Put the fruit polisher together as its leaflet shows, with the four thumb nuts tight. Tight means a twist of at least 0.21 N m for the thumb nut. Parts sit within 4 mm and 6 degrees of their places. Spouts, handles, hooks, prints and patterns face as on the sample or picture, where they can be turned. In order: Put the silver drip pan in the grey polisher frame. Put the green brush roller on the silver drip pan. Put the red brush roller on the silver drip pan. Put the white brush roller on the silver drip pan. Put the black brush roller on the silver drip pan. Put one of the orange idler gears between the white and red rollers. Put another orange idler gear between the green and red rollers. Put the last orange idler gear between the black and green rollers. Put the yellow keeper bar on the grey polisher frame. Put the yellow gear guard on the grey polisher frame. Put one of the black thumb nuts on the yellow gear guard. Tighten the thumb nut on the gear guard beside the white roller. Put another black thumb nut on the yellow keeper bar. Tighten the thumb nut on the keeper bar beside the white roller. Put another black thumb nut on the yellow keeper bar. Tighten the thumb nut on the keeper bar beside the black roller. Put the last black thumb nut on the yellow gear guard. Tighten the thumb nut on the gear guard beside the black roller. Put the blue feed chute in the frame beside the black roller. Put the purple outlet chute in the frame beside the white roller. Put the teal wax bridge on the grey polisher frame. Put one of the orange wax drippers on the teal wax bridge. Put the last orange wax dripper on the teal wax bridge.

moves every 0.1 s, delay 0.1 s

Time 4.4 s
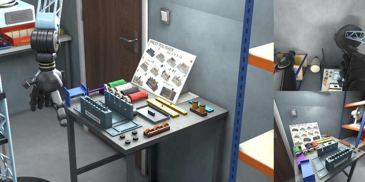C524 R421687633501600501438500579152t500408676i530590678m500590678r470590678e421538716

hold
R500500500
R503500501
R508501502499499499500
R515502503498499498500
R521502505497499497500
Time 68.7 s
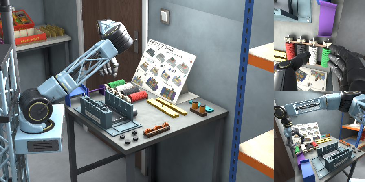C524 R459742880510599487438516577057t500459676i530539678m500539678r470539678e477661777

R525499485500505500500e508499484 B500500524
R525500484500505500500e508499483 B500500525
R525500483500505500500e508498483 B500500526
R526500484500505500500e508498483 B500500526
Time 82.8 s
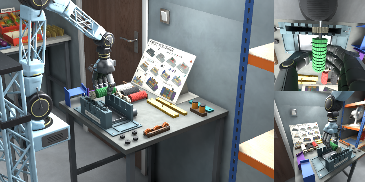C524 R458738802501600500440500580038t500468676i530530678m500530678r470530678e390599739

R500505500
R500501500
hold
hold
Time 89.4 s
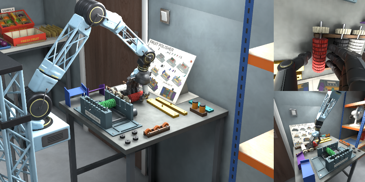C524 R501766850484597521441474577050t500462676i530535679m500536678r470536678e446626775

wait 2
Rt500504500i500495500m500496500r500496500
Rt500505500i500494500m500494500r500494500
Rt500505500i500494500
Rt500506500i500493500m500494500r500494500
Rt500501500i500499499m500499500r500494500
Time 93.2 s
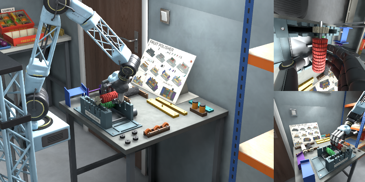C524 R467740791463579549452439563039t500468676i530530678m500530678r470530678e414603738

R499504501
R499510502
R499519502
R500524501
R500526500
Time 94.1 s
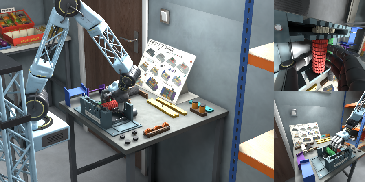C524 R466755791462579549452438563039t500468676i530530678m500530678r470530678e426607740

R500505500500500500500
hold
R500502500
hold
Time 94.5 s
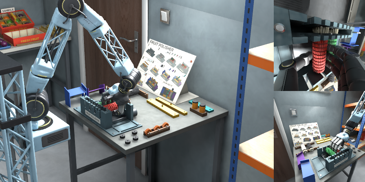C524 R466757791462578549452438562039t500468676i530529678m500530678r470530678e428608742

hold
R500500500500500500500
hold
hold
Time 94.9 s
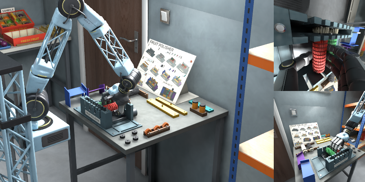C524 R466757791462578550452438562039t500468676i530529678m500530678r470530678e428609742

hold
R500500500500500500500
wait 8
Rt500511498i500494499m500494499r500494499
Rt500501500i500499500m500499500r500499500
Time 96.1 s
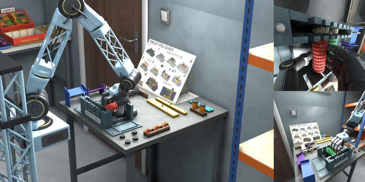C524 R466757791462578550452437562039t500468676i530529678m500530678r470530678e428609742

Rt500499500i500501500m500501500r500501500
hold
Rt500500499i500501500m500501500r500501500
Rt500500499i500502500m500502500r500502500
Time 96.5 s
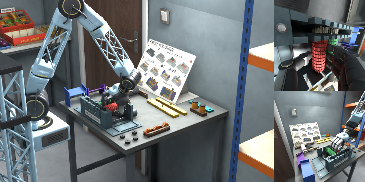C524 R467757791462578550452437562042t500465676i530531678m500531678r470531678e428609742

Rt500498499i500504500m500504500r500504500
Rt500498500i500505500m500505500r500505500
Rt500498500
Rt500500501i500504500m500504500r500504500
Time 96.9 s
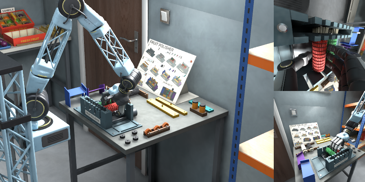C524 R467757791462578550453437562046t500463675i530533678m500533678r470533678e428609742

R500499500t500501500
R502495497499500499500t500501500
R506488492r500501500
R509481487i500499500m500499500r500499500
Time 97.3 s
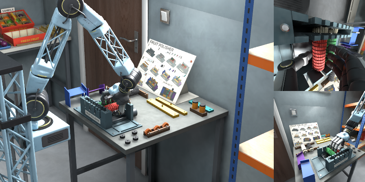C524 R467756790462578549452438562049t500464676i530536678m500536678r470536678e427608741

R510477487499500500500t500499500
R508476490498500499500
R506475494496500497500
R505473498494500496500
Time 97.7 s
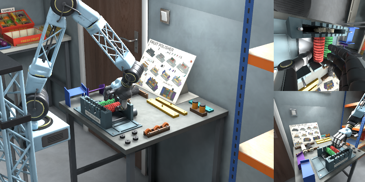C524 R471747786464580548451440563049t500463676i530535678m500535678r470535678e421606739

R506474505493500495500
R505482513493500495500
R503493524493500495500
R503501537492500495500
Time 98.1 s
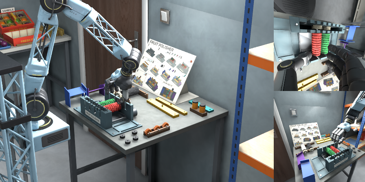C524 R473738788470586540448450569049t500463676i530535678m500535678r470535678e410602739

R503504549490500493500
R503507558489500492500
R502509563489500491500
R502510565489500491500
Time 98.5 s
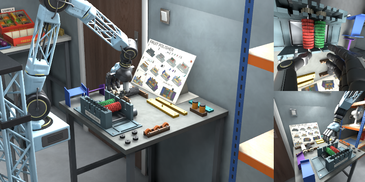C524 R474740808478594527443465575049t500463676i530535678m500535678r470535678e410603744

R502509565489500491500
R502509564489500491500
R503510563489500491500
R502510562490500491500
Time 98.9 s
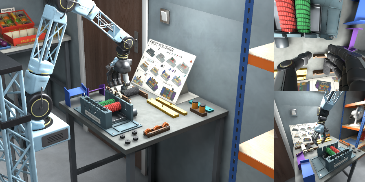C524 R475744834490599512440484579049t500463676i530535678m500535678r470535678e415607758

R502510563490500491500
R502510564489500491500
R503510563489500491500e501528560
R503510558489500491500
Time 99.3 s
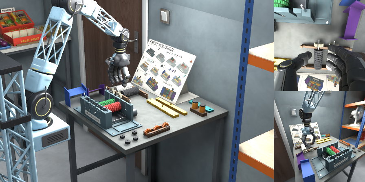C524 R476748859501600497440504580049t500463676i530535678m500535678r470535678e419615779

R501509549490500491500
R501509537492500493500
R501508526495500495500
R502507518497500496500
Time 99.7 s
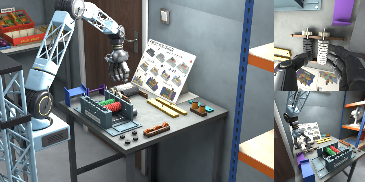C524 R476751878511598484441520578049t500463676i530535678m500535678r470535678e418627800

R501507513
R501506508499500499500
R501504503499500499500
R500502501
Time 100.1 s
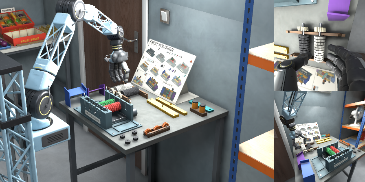C524 R477754883514597481442524578049t500463676i530535678m500535678r470535678e418631806

hold
hold
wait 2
R500505498t500499500i500501500m500501500r500501500
R500511496
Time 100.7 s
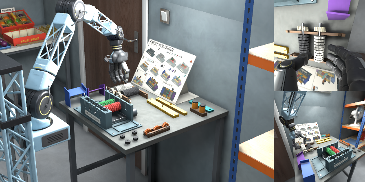C524 R477754883515597481442524578049t500463676i530535678m500535678r470535678e418632807

R501519494500500501500
R502522493
R502520494
R502514496
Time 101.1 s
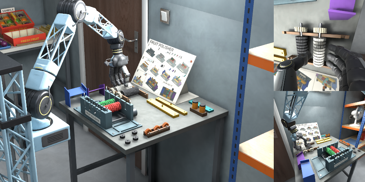C524 R477761881514597481442524578050t500462676i530536678m500536678r470536678e419633808

R501508498
R501505499
hold
R501501499
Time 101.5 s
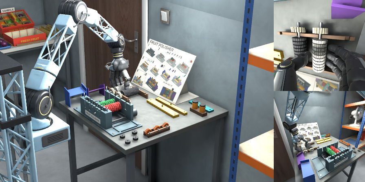C524 R477765880514597481442524578050t500462676i530536678m500536678r470536678e420635809

hold
hold
hold
Rt500503500i500497500m500497500r500497500
Rt500505500i500495500m500496500r500496500
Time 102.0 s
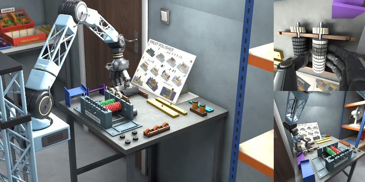C524 R478766880514597481442524578050t500462676i530536678m500536678r470536678e420635809

Rm500496500
Rt500505500i500495500m500496500r500496500
Rt500501500i500499500m500496500r500496500
Rm500500501r500501500
Rt500508498i500496499m500497499r500498499
R500500500t500515496i500492498m500493498r500494499
